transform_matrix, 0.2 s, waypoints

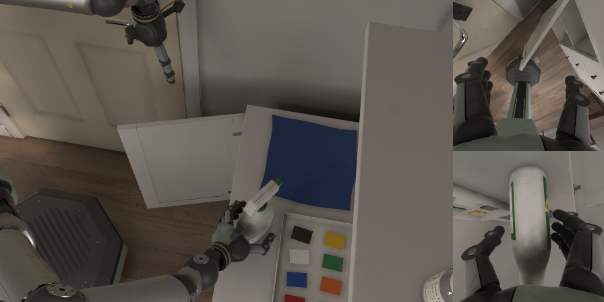R 555 -482 897, 79 20 -58, -25 97 -1, 83, tips 0 -52 145, 23 49 147, 0 48 147, -23 49 147. L 563 -45 1082, 0 0 -100, 0 -100 0, 126, tips 0 76 145, 23 -74 147, 0 -74 147, -23 -74 147. Camera 281 -706 2060, 26 33 -91, 82 -58 3
right matrix: -0.558 -0.252 0.791 0.555 -0.152 0.968 0.201 -0.482 -0.816 -0.008 -0.578 0.897; gripper: 0.083; thumb: 0.000 -0.052 0.145; index: 0.023 0.049 0.147; middle: 0.000 0.048 0.147; ring: -0.023 0.049 0.147
left matrix: 1.000 0.000 -0.002 0.563 0.000 -1.000 0.002 -0.045 -0.002 -0.002 -1.000 1.082; gripper: 0.126; thumb: 0.000 0.076 0.145; index: 0.023 -0.074 0.147; middle: 0.000 -0.074 0.147; ring: -0.023 -0.074 0.147

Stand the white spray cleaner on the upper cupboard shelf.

right matrix: -0.558 -0.253 0.790 0.554 -0.153 0.967 0.202 -0.482 -0.816 -0.009 -0.579 0.897; gripper: 0.077; thumb: 0.000 -0.047 0.145; index: 0.023 0.045 0.147; middle: 0.000 0.045 0.147; ring: -0.023 0.045 0.147
left matrix: 1.000 0.000 -0.001 0.563 0.000 -1.000 0.001 -0.045 -0.001 -0.001 -1.000 1.082
